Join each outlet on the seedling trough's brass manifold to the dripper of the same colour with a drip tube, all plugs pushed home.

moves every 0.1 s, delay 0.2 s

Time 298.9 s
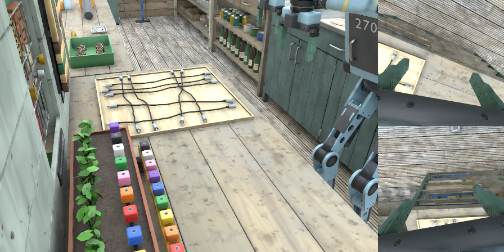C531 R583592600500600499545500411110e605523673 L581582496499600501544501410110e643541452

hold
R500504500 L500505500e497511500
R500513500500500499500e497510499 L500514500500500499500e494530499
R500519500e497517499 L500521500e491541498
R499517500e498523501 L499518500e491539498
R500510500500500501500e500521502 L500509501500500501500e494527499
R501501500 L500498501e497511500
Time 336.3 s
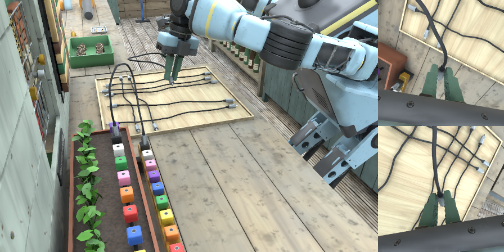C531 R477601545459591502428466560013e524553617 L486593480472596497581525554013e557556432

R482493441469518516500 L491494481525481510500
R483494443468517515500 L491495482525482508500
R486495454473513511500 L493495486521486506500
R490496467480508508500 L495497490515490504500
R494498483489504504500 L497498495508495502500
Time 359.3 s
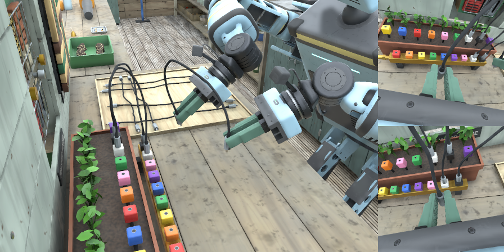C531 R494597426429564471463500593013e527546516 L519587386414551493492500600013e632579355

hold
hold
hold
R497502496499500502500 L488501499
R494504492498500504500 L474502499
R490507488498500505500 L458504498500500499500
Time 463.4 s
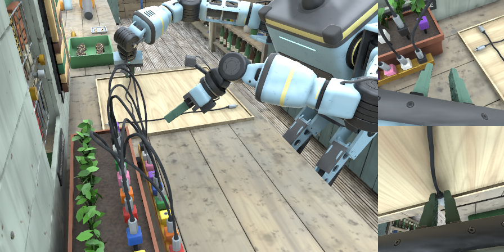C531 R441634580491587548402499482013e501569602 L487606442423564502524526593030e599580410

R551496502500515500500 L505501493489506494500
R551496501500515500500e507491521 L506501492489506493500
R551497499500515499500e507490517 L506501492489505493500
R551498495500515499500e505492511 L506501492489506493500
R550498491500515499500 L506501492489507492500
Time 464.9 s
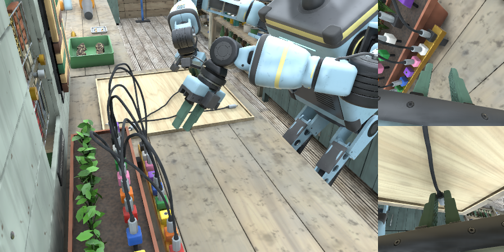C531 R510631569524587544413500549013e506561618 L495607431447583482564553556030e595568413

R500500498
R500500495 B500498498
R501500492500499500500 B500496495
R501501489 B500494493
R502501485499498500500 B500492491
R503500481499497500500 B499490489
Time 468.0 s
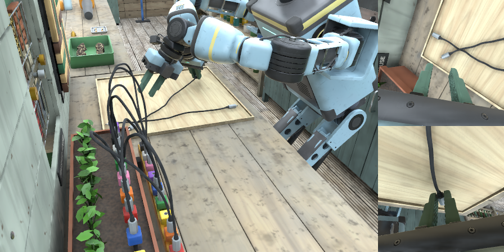C531 R510631569524587544413499549013e504562618 L466608483446584491576553539030e560568447

L491509494475520480500
L491508494476520479500
L492508494478520479500
L492510495481519479500
L494517496486514483500
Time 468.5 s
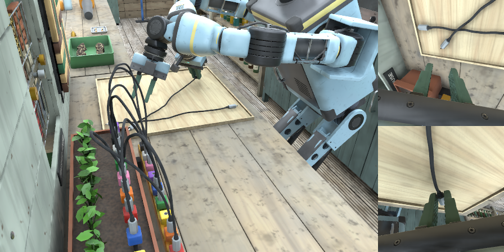C531 R510631569524587544413499549013e504562618 L462612480468589468595531492030e549565464

L496524498490509488500
L498525498495505494500
L499521499
L500512500500500500500
hold
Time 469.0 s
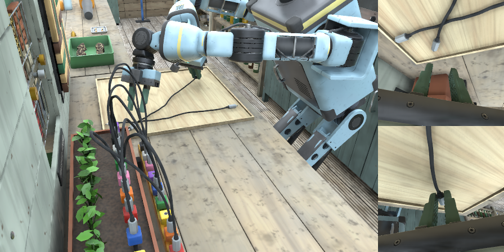C531 R510631569524587544413499549013e504562618 L459623479483587453594500466030e541572479

hold
hold
L500500499
hold
L500500499
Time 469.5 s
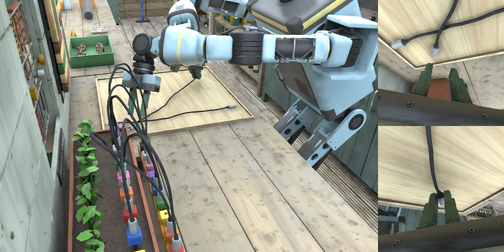C531 R510631569524587544413499549013e504562618 L459625479483587453594500466030e541572480

L500500499
L500500499
hold
hold
L492501506500505500500
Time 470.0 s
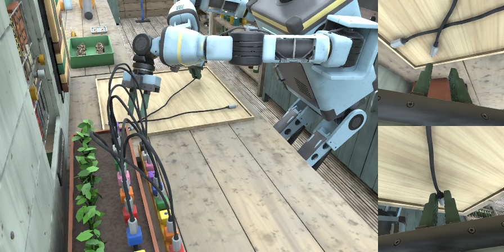C531 R510631569524587544413499549013e504562618 L459625478483587453594500466030e541572479

L485502511500509500500
L489502509499507500500
hold
hold
hold
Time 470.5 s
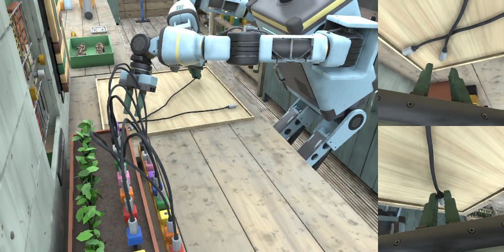C531 R510631569524587544413499549013e504562618 L455626481479586454591500458030e540573483

L499511499501500500500
L499522498
L500525498
L500520499
L500514500
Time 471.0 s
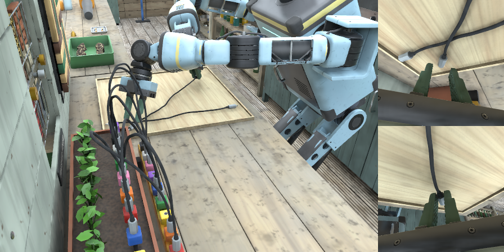C531 R510631569524587544413499549013e504562618 L455633481479587455591500458030e540577483

L500510501
hold
hold
hold
L500504500500500499470
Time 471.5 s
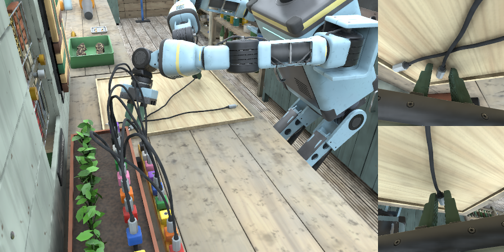C531 R510631569524587544413499549013e504562618 L455637481478587455591500458030e539579484

hold
hold
L502504499
hold
hold
hold
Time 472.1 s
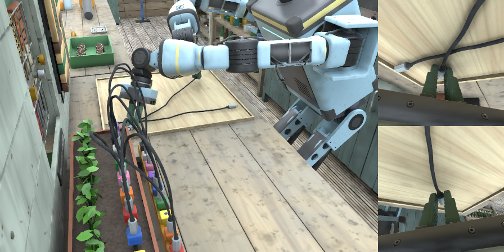C531 R510631569524587544413499549013e504562618 L454637481478586455591501458013e539579484

hold
R499495498 L502495500
R497490496 L504486502501499500500
R492483492499501503500 L504472504502497503500
R488477487497502507500 L505465504504494506500
R480472482495504513500 L507465502509488511500
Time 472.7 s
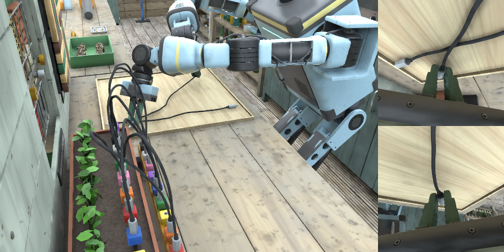C531 R508627567523587543413498549013e504560617 L456631482478587455591502459012e540575481

R473469478492506518500 L507468499513483515500
R467466473489508522500 L507470496517478518500
R464464471487509525500 L508472496519475520500
R462463471486510526500e513472496 L508472496521474520500
R462462471485510525500e512476495 L508472496522474519500
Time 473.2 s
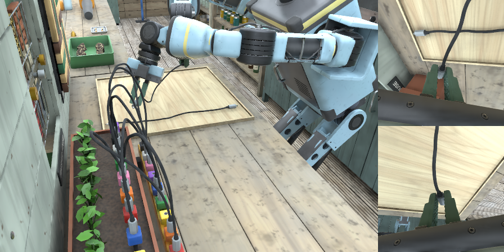C531 R493609555495596527424479562013e508548615 L460613481465588468593535497012e548566465

R463467472484509524500e509483497 L508475495524475517500
R464473472483509524500 L507480495525475517500
R465481473482509523500 L507487496526475515500
R467488475481508522500 L506492497526475514500
R469492476480508522500 L506494497527476513500e520510477
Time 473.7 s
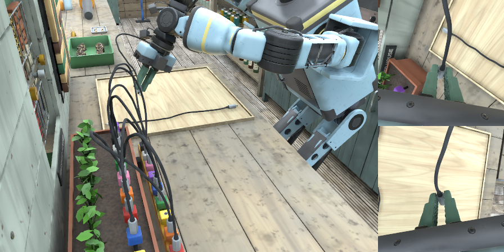C531 R475594541458591505447471580013e513539613 L463601479449585485569551551012e557565451

R469494476479507522500 L506495497529477512500e521510477
R470494476479506521500 L506496497530478510500
R471495477479506519500 L506497497530479509500
R477495481482504515500 L505496497525483507500
R484497486486502511500e497506495 L504498498518488505500
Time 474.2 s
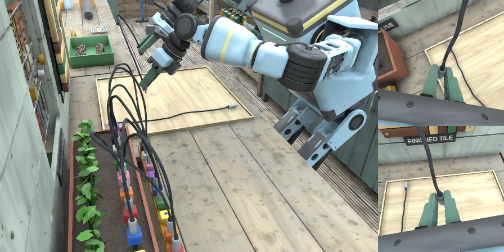C531 R456588526424562482470491595013e512541611 L467598477432573505524516596013e570573437

R492499493493501506500 L502499499509493502500
R497500498498500502500 L500499500503498501500
hold
R500501501
hold
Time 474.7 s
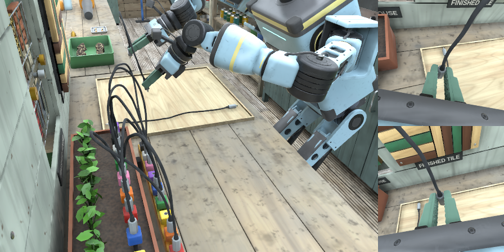C531 R451587522417551476472500596013e512543610 L468597476428569509512500599013e573575435

hold
hold
L500500501
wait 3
B500502502
B501507509
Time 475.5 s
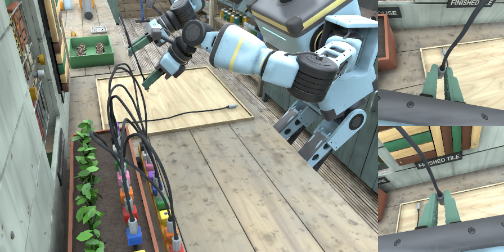C531 R452587523417551476472500596013e512543610 L468597477428569509512500599013e573575435

B502514519
B503521529
L501501497 B504527537
B504530542
B504533546
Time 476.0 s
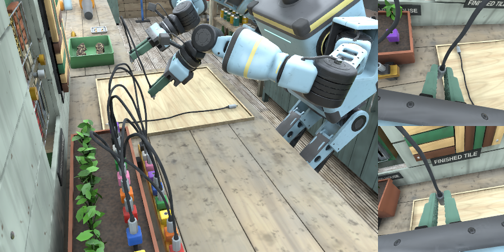C531 R457587501420551469464500593013e510543592 L478597456428569503504500600013e586575423

B504533546
B504532544
B503528540
B503524533
B503518525
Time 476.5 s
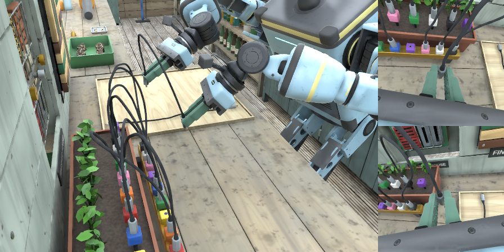C531 R473588460425551457450500587013e511543562 L500597419428569492489500599013e609575405

B502511516
hold
hold
hold
hold
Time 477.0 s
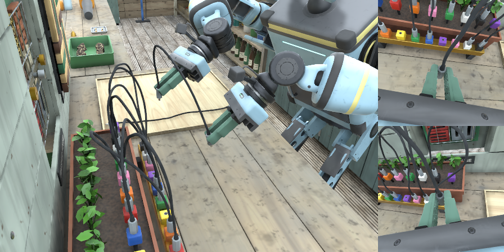C531 R482587444428551452445500583013e513543545 L511597405429569488482500598013e624575396

hold
hold
hold
R498500500 L498500500
R491502497 L490502498500500502500
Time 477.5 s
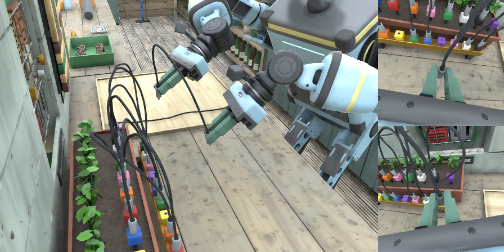C531 R481587444428551452445500583013e513543545 L511597405429569487482500598013e624575397

R481504494 L480505495499500505500
R468506491 L467509493498500508500
R460507488 L457510491498500510500
R460509487500500500500 L456512491498500510500
R463510488e501518485 L460512491498499509500
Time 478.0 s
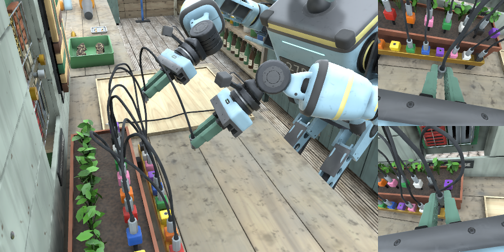C531 R471589441428551453445500583013e512547544 L500600403423563487482500598013e619578398

R470511489 L468513492498499507500
R478512490 L475514495499500504500
R486511493 L483512497
R492509495 L490508498500500501500
R496505498 L496504499
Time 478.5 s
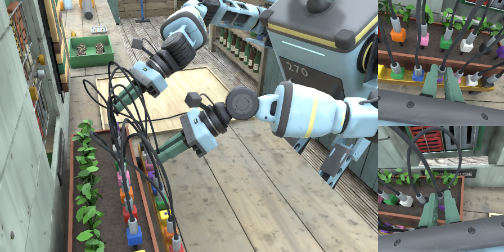C531 R454596435428551453445500583013e512558535 L481608399417553485482500598013e604585406

R499501499
hold
hold
R500504499 L499504500
R499507497500501499500 L498508500
R499509497 L498509500500500499500
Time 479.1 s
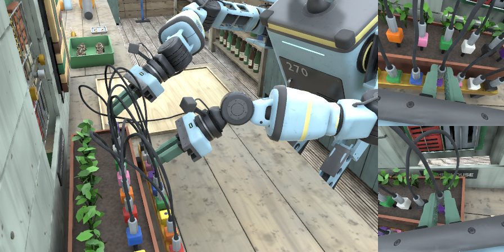C531 R453597434428551452445500583013e512560534 L480609399416552485482500598013e603586406

R499509498 L499508499
R499509500501500499500 L500508500500500499500e498500501
R500513499 L499512500500500498500e499499501
R500519499502500497500 L499519500501500497500
R499526499503500496500 L499526500501500495500
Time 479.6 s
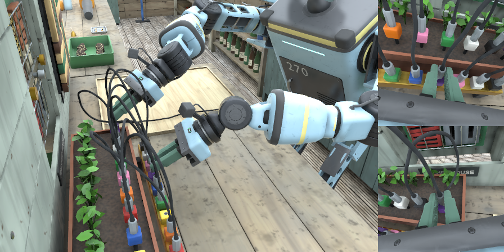C531 R452600434428552453446500584013e513562533 L480612399416553484482500598013e602587407

R499534498504499494500 L499534500501500493500
R499540498505499493500 L498541500502500492500
R499539498 L498538500
L499537500
hold
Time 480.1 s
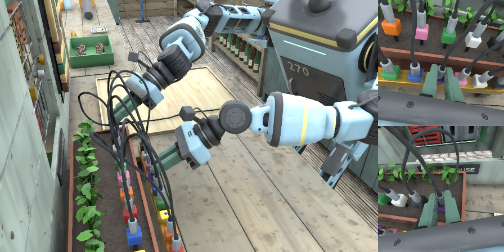C531 R453602434429552453445501584013e513565532 L480614399416552484482501598013e601588408

hold
R498518498503500497500 L499521500501500494500
R498506498501500499511 L499507500501501497511
R499503498501500499500 L500504500501501498500
L499502500
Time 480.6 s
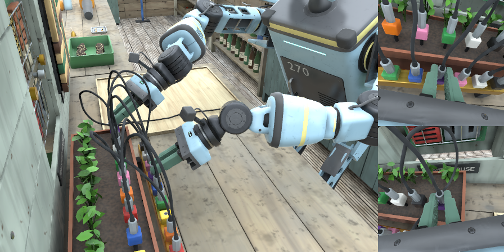C531 R453603434428551453445500584013e512564533 L480614399416552484482501598013e603589407

R501498500
R501498502500500500500 L502497501
R505496504e499490504 L506496501
R510492507 L512492501
R519486512 L519486503
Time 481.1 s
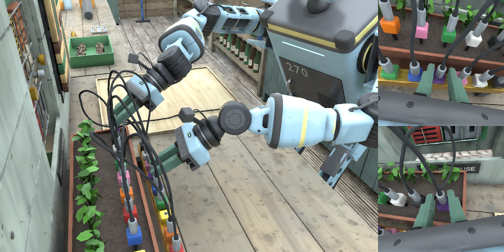C531 R453603434428552453445500584024e512564533 L480615399417553485482500598024e603588407

R526484517 L524484505
R531485522 L523486505
R536489525e496476523 L520490505500500500500
R539493527501500501500e498477523 L517494506501500499500
R540497529503498502506e500478521 L517497509502500497506
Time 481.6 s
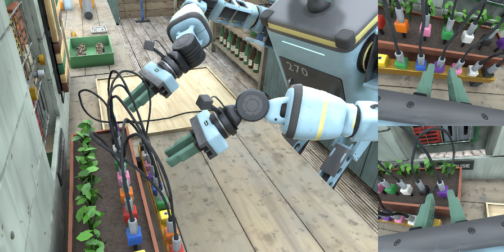C531 R466596443429552453445500584024e509550545 L491607401417553485482500598024e614585400

R536501530508495503500 L519500520504499491500
R530505531513492505500e497489520 L521501532506498485500e496484501
R524509532519488508500e495495520 L523503545508498478500e486479506
R520512532523485510500e494499520 L525505554510497473500e477478512
R518513531524484510500e493502519 L527505559511497471500
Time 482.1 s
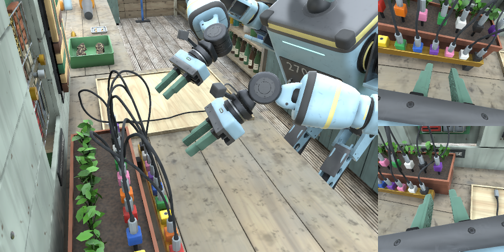C531 R484595457429553454440488579030e509542554 L500606409424564487480497598030e616581399

R517512530524484509500e492506518 L527504557511496471500
R514510525519486508500e495503515 L523503547509497476500
R510508518514490506500e499498509 L516501534506498482500
R505504508507495503500 L509501518503499490500
R502502502
